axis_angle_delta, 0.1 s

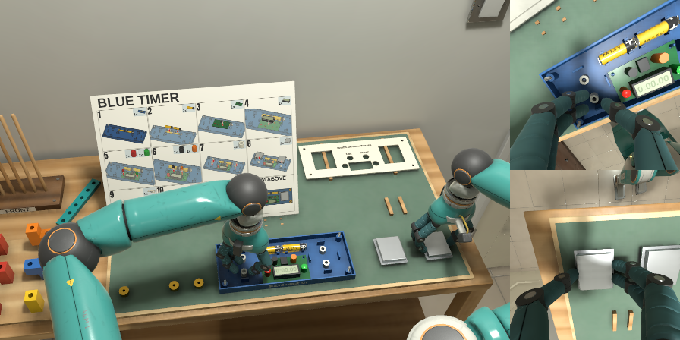R 376 -439 35, 0 1 -100, 19 98 1, 47, tips 0 -32 145, 12 32 146, -12 32 146. L 434 -29 46, 2 2 -100, -65 -76 -3, 17, tips 0 17 146, 12 -16 146, -12 -16 147. Base. Camera -124 135 985, 63 -21 -74, -31 -95 1

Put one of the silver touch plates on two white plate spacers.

right position: 0.0 0.0 0.0; gripper: 3.1; thumb: 0.0 0.9 -0.2; index: 0.0 -0.7 -0.1; middle: 0.0 -0.7 -0.1
left position: 0.1 -0.1 1.5; gripper: 1.7; thumb: 0.0 0.0 0.0; index: 0.0 -0.1 0.0; middle: 0.0 0.0 0.0
base: 0.0 0.0 0.0
